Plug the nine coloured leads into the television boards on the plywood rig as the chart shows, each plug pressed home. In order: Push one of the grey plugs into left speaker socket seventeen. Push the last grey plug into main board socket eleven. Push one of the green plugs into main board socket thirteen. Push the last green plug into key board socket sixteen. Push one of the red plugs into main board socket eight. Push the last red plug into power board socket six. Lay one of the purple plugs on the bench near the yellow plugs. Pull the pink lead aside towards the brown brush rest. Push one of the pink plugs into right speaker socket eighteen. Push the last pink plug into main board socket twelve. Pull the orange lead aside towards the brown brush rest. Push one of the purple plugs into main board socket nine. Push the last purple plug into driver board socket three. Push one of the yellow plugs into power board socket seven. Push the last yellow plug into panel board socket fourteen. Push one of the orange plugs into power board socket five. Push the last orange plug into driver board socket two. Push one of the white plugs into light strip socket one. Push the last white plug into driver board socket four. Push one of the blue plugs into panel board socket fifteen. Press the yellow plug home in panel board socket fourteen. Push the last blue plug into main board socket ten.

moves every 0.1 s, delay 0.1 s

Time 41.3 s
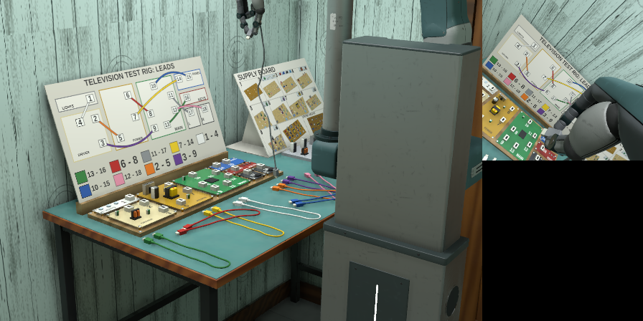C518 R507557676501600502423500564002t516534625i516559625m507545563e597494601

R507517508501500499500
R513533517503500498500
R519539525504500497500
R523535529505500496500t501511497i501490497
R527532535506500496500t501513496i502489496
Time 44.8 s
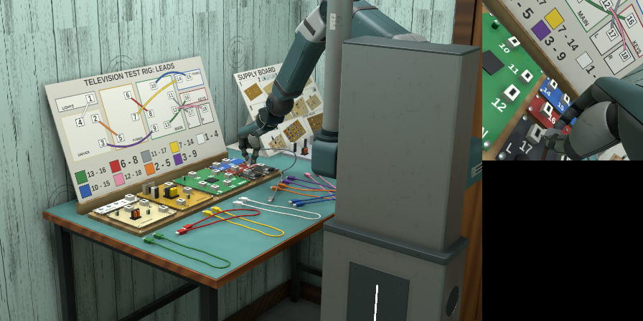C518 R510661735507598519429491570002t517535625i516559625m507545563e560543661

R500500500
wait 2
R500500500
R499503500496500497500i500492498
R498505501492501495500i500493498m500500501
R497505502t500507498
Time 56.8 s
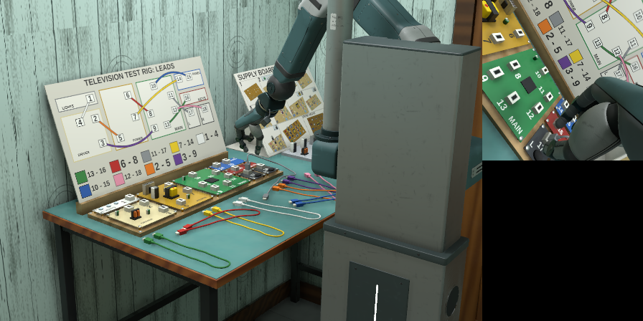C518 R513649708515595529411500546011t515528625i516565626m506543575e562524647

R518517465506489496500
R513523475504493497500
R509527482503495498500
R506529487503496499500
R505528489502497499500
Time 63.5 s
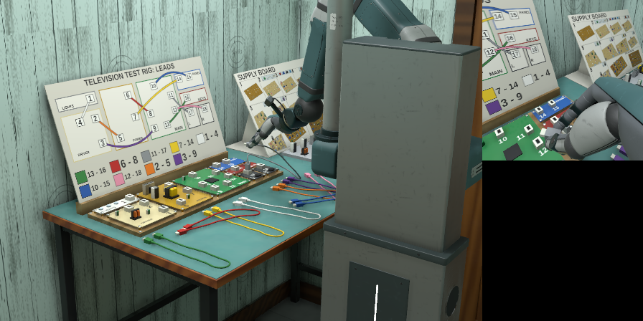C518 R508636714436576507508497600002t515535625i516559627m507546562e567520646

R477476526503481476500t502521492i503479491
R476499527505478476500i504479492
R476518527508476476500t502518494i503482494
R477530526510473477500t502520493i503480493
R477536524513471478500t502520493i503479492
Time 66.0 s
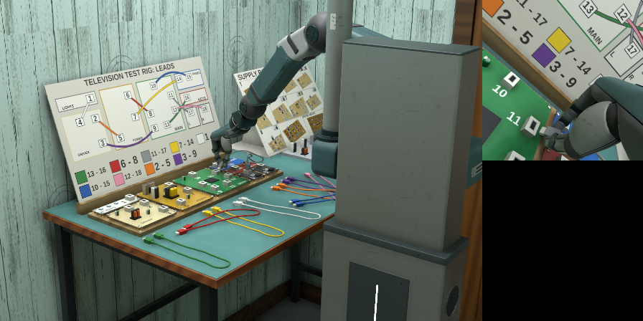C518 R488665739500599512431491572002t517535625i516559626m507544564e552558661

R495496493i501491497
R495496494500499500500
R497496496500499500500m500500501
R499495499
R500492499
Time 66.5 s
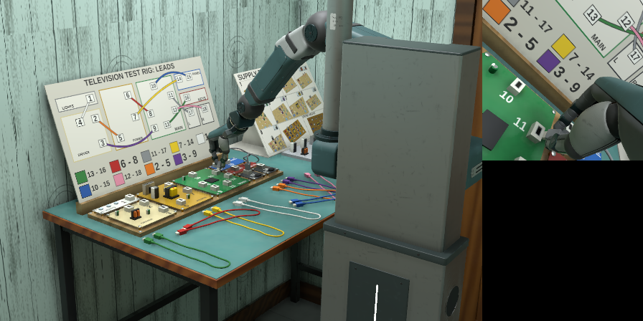C518 R486663736500599512430491571002t515535625i516559626m507544565e551556660

R500491499
R499493496
R498497494500499500500
R498499495
hold
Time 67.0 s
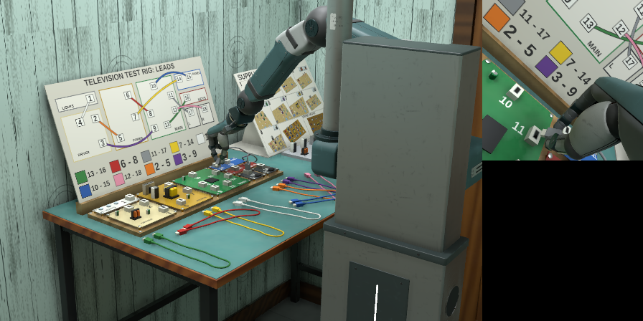C518 R485661735500599512429491570002t516535625i516559626m507544566e551553659

hold
hold
hold
R499501499504491493500
R498503498507483487500
R498503499505486490500
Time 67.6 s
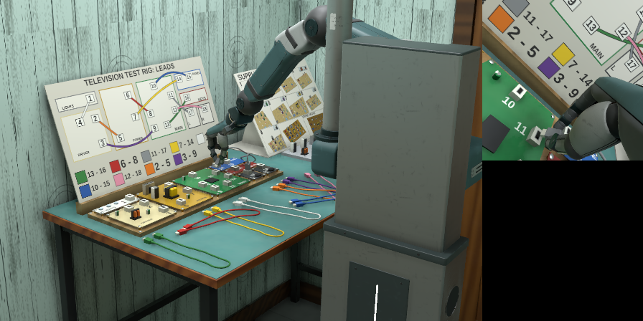C518 R485661734505599516423493564002t516535625i516559626m507544566e551554658

R499503500
R500503501
R499503502500500500500
R498503502
R499503501
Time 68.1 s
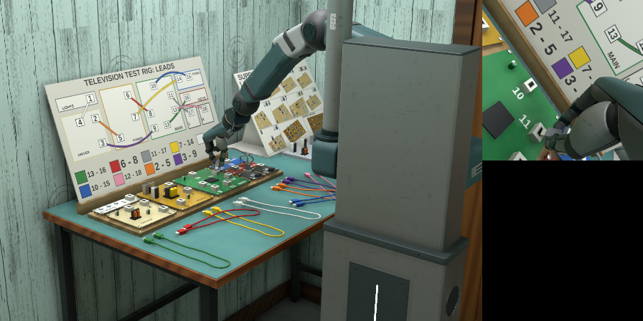C518 R485663735510598519418497557002t516535625i516559626m507544566e550557659

R500502499
R501501498
R499500496
R497500495499501501500
R497499494497504502500
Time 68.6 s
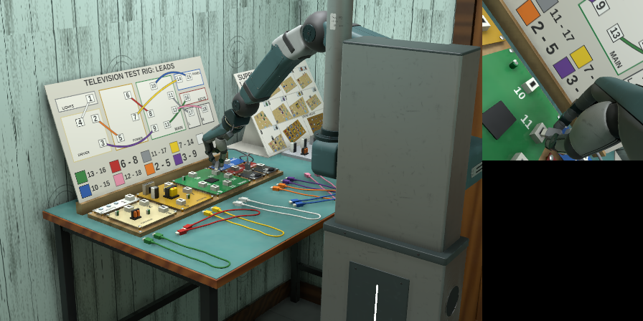C518 R484664734509598519418497557002t515535625i516559626m507544566e550556659

R497500495495506503500i502489497
R497500496494509505500t502509498i502490498
R497501497493510506500i502489497
R498500498495507504500t501509498i501490497
R499501500t501511497i501489496
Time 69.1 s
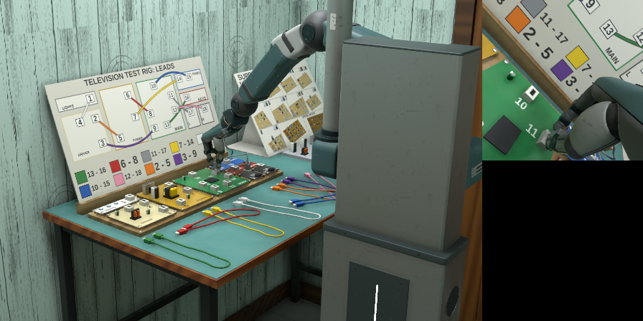C518 R483663732503600509427497568002t515534626i516558627m507544566e549556658

R501501501t501512496i502488496m500500499
R503501501500501500500t501511497i502489497
Rt501512496i502488496
R501501500500500500500t501513496i502486496m500500498
R500501500t501515496i502485495
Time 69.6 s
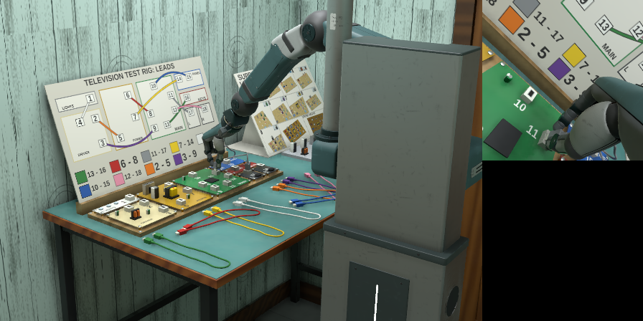C518 R483664732503600508428497569001t515535625i516558627m507544564e549556658

Rt502516495i503484495
hold
Ri502484494m500501499
Rt502516495
hold
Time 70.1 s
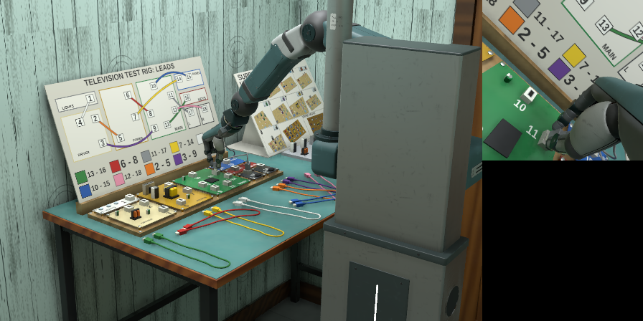C518 R483663732503600508428497569001t514535625i516558627m507545563e549556658

R501500500
R503495502502500502500
R505491504504501503500
R504492503503501503500t501513496i502487496
R502497501t501510497i501490497m500499501
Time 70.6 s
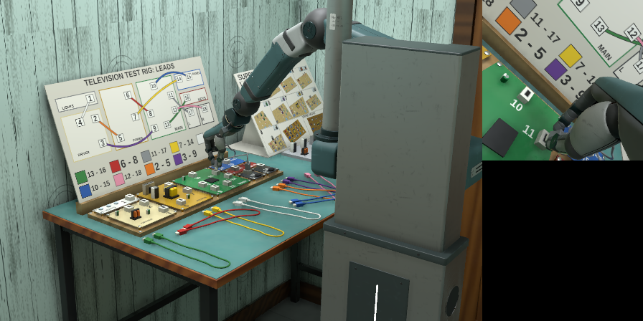C518 R484661733500599512428492569002t514535625i516558626m507545562e551554658

Rm500499502
Ri502490497m500499503
hold
hold
R499502499498499498500
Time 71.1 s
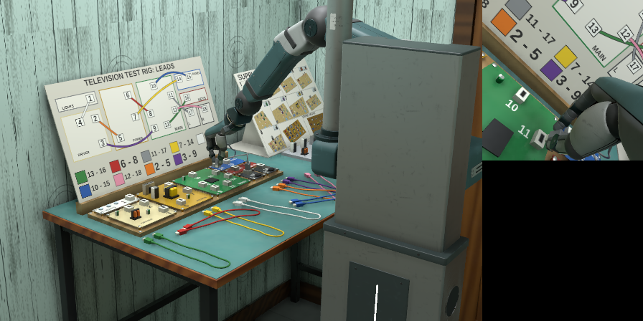C518 R484661733500599512428492569002t514535625i516559627m507544565e551553658

R498504498496499496500
R498504499
R499504501
R499503502
R499502502
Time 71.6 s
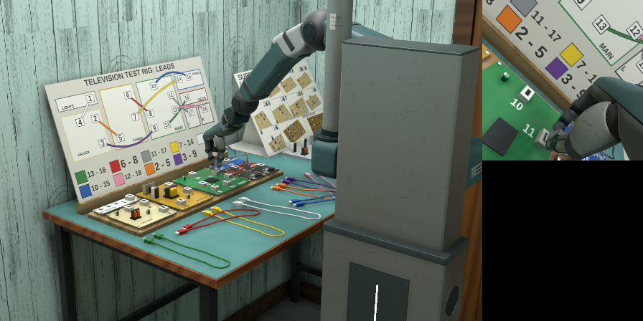C518 R484663733504600508428497569002t514535625i516559627m507544565e550556659

R500502500
R501502498
R499502496
R497502495500499500500t502510498i501489497
R497502497t502511497i502488496
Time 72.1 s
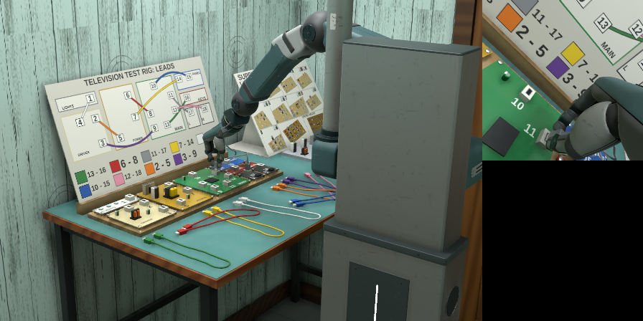C518 R483664732503600509427497569001t513535625i516559627m507544565e549557658

Rt503513497i502486496m500500499
R500501500t502514496i502485495m500500498
R502501499t503515495i502484495
R501501499t503517495i503483494m500501498
R500501500
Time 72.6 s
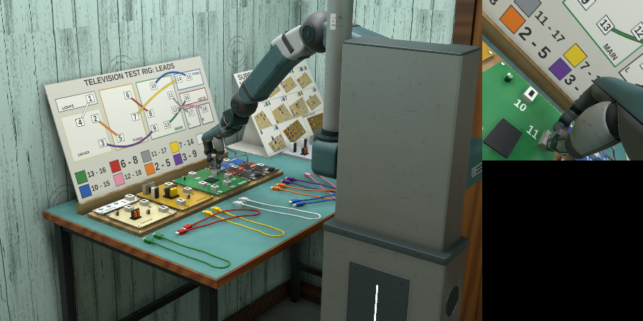C518 R483664732503600509427497568001t513535625i516559627m507544564e549557658

hold
hold
R500501500498504502500
R499502500497506503500t504518494i502482493
R500502500499502501500t504518494
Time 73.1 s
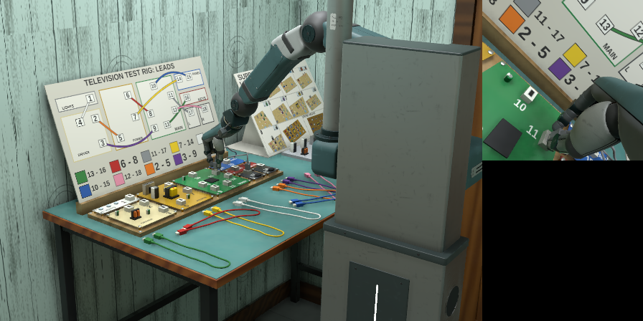C518 R483664732501600506430496571001t512535625i518558627m507545563e549557659

R502502499502497499500
R502503499501500501500
R501503499498505504500
R500503501498504503500
R500504502501499500500
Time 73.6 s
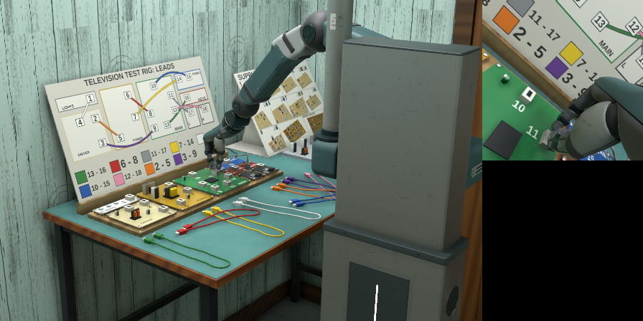C518 R483664732499600506432495573001t512536625i518558627m507545563e550557659

R500504500503496498500
R501505498503496499500
R501505499501500501500
R501505500499503503500
R501506501499503502500
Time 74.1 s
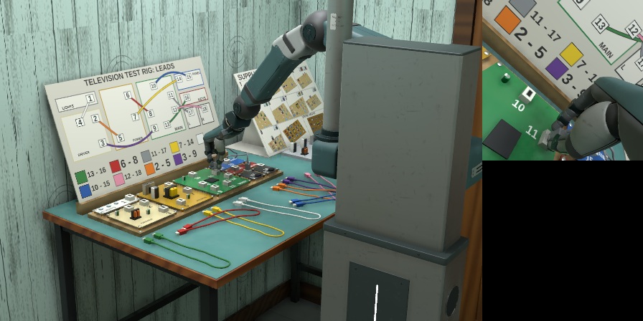C518 R483664733499600510430492571001t512535625i518558627m507545563e550556659

hold
hold
hold
R499506499501498499500t504521493i501479492
R498507499502496498500
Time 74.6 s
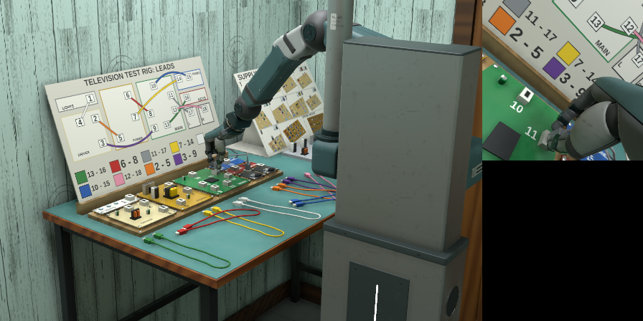C518 R483664733498599511430491571001t512535625i517558627m507545563e550556659

R499508499501499500500t505522492
R502508500498503501500
R503508500499501500500
R503508499501498498500
R501509499500499499500
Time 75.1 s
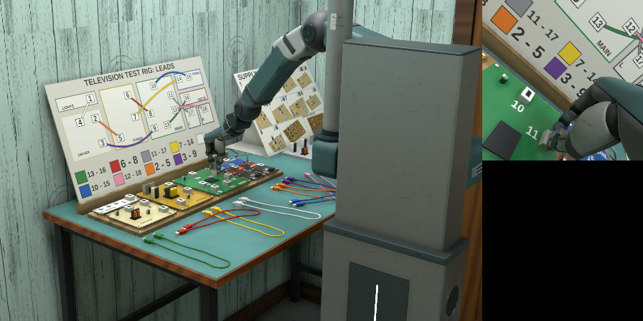C518 R483665733498599511430490571001t513536625i516559627m507545563e550556659

R500509500498502501500
R500509500499501500500
R500509500500499499500
hold
R501507500
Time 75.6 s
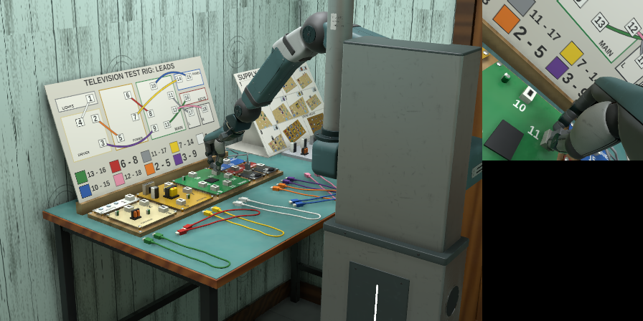C518 R483666733498599511430491571001t513536625i516558627m507545563e549557659

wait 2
R501504500t503520493i503479492
R501503500t503518494i503481493
R500502500
Rt503517495i503482494
Rt503516495i503483494
hold
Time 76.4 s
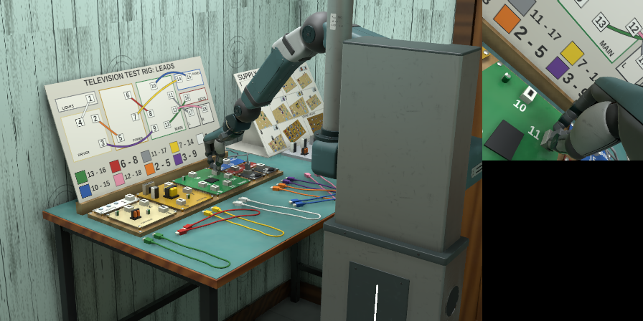C518 R483666733498599511430491571002t513535625i516558627m507545563e549557659

R501503500t503516495i503484494
Rt503511496i502489496m500500502
Rt502502498i500498498m500498507
Rt502496499i499504499m500499507
Rt502495500i499505499m499499509
Ri499505499m499500507
Rm499499506
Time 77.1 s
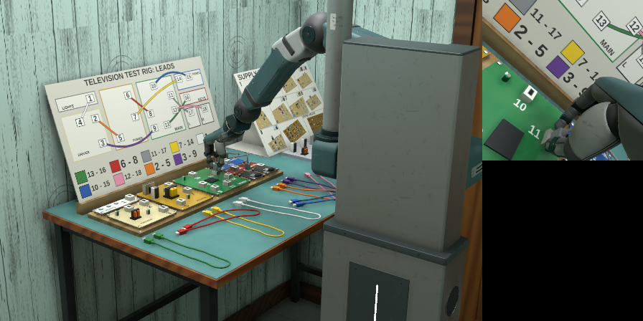C518 R483666733498599511430491571007t515531625i515563625m506544572e550557659

Rt500499500i500501500m500500505
R499500499
R496495495500499500500m500501503
R493488490500498500500
R492479489499498499500m500501501
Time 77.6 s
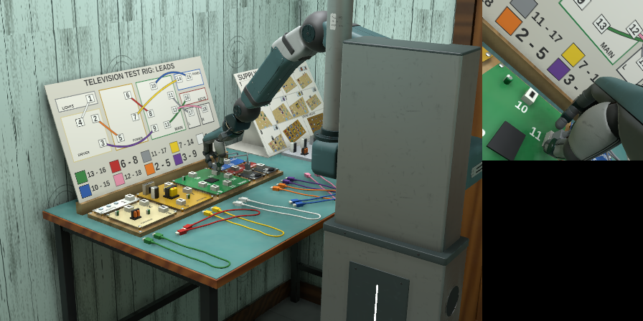C518 R482664731498599511429491570009t515530625i515564625m506544577e549555658

R492470491498498498500m500500499
R494462494496499496500m500500498
R495459496494499495500
R497471498m500500498
R499489499498500498500
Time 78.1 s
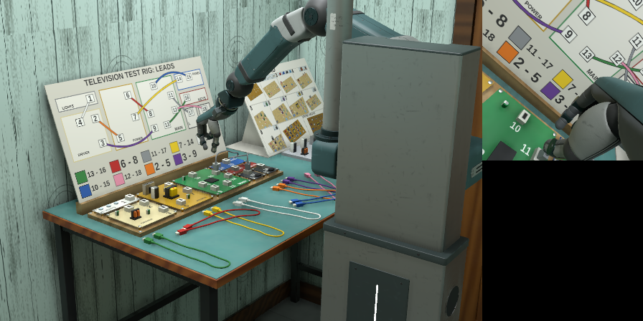C518 R479647728503600505428499569009t515530625i515563625m506544575e550545654

hold
hold
hold
B497500500
B490500500
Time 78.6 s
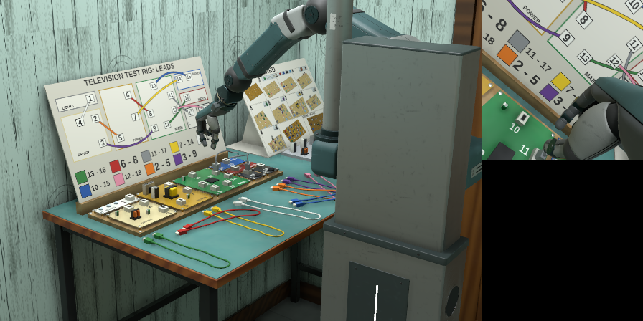C518 R479647727504600504428500569009t515530625i515563625m506544575e550545654

B482500500
B475500500
B468500499
B462500499
B456500499
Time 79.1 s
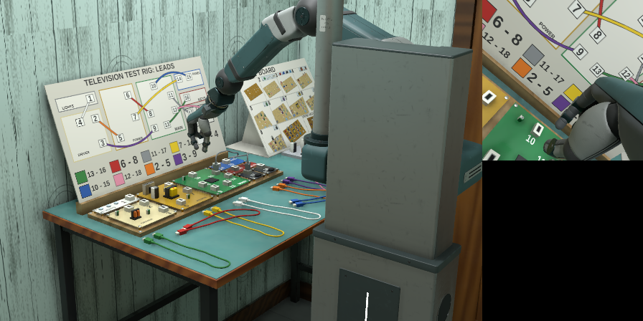C518 R469647715504600504428500569009t515530625i515563625m506544575e541545643

B450500499
B444500499
B438500498
B434500498
B431500498
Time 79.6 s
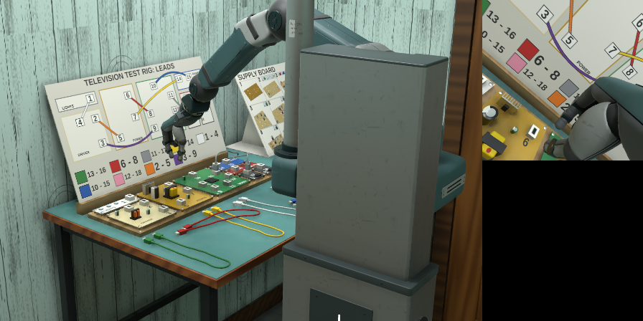C518 R452647695504600504428500569009t515530625i515563625m506544575e523545621

B428500499
B426500498
B425500498
B424500498
B424500498
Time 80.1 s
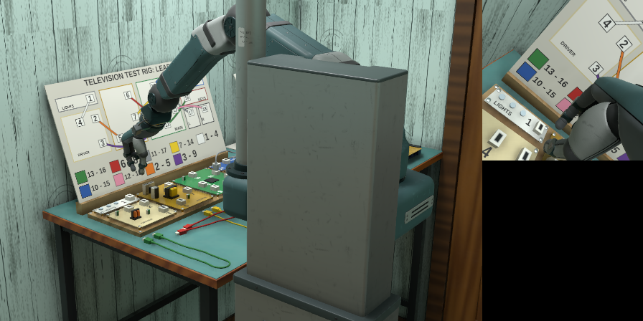C518 R429647666504600504428500570009t515530625i515563625m506544575e499545592

B424500498
B426500498
B427500498
B431500498
B435500499
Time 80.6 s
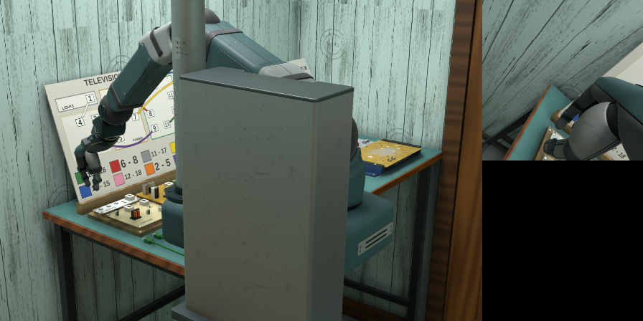C518 R405647638504600504429500570009t515530625i515563625m506544575e475545563

B438500499
B443500499
B448500499
B455500499
B461500499
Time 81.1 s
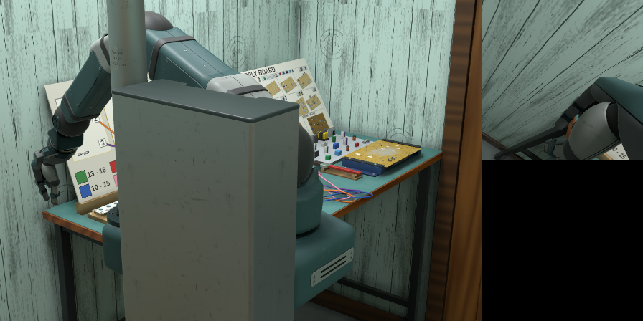C518 R387647617504600504429500571009t515530625i515563625m506544575e457545541

B467500499
B474500499
B481500499
B489500500
hold
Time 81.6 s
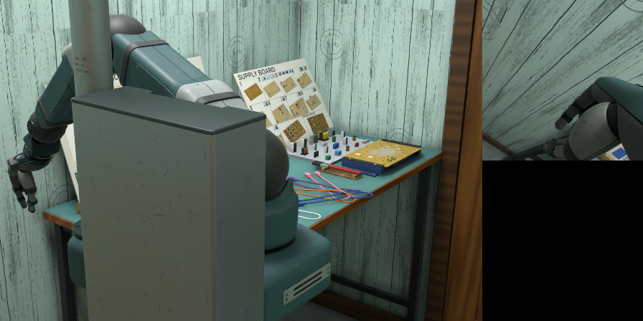C518 R379647608504600504429500571009t515530625i515563625m506544575e449545532

hold
hold
hold
R525500509495516507500t500498500i500502500
R552501518489533515500
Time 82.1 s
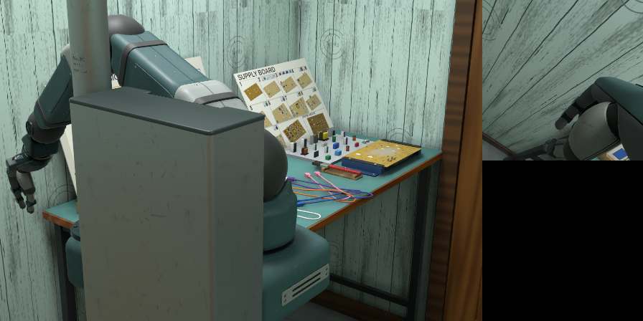C518 R382647609501600501435499576009t515530625i515563625m506544575e450544533

R566501522488540520500
R566501520490539521500
R565502519494537521500
R566503520496535522500
R567503519499533523500
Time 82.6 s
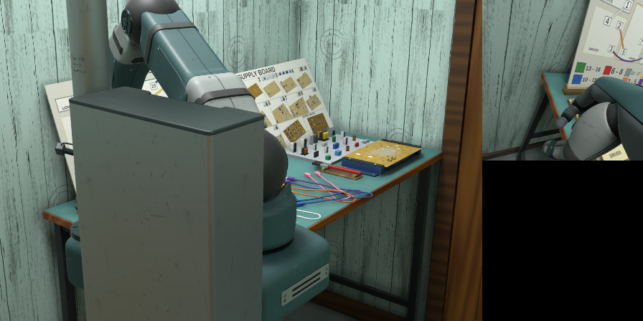C518 R414648618462592500498499600011t515528625i516565625m506544575e466535537

R566503518502531522500
R565503518505528522500
R564505517507525521500
R559508516508522519500
R552513514508518516500
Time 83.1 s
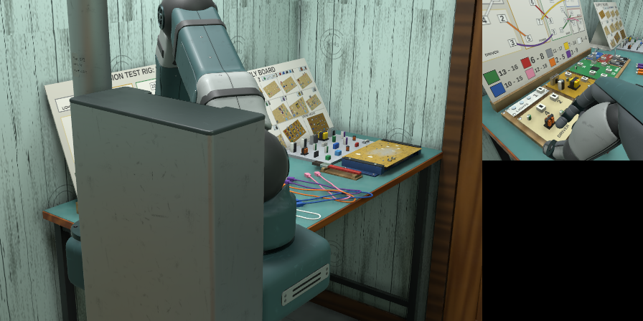C518 R445649627437570532545500589011t515528625i516565625m506544575e479536544

R539522511507513512500
R528530507505509508500
R521535506504506506500
R516534505503505504500
R511523502502503503500
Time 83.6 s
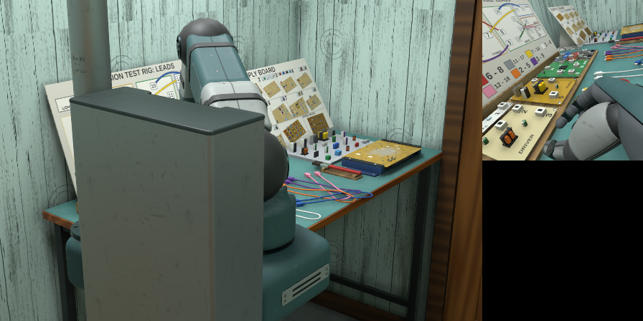C518 R459664632434556549559500581011t515528625i516565625m506544575e484553552

hold
hold
hold
hold
hold
R490507496500498500500
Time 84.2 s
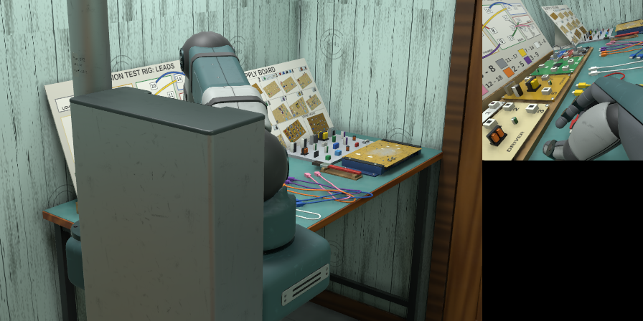C518 R460665631433556550560500580011t515528625i516565625m506544575e485555553

R481514492500496499500
R481518492499496499500
R488517495
R494515497500499500500
R497514498
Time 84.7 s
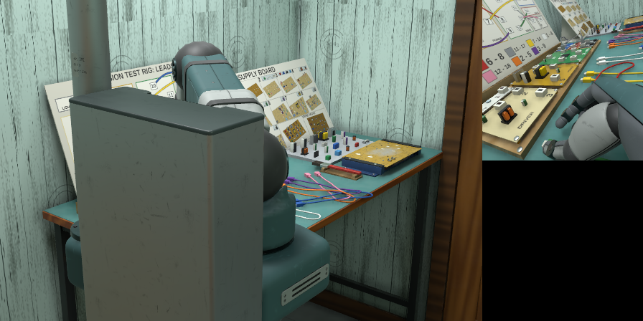C518 R453672629432557546556500583011t515528625i516565625m506544575e481562554

R499508499
hold
hold
Rt498499500
Rt499506500i500496500
R500501500
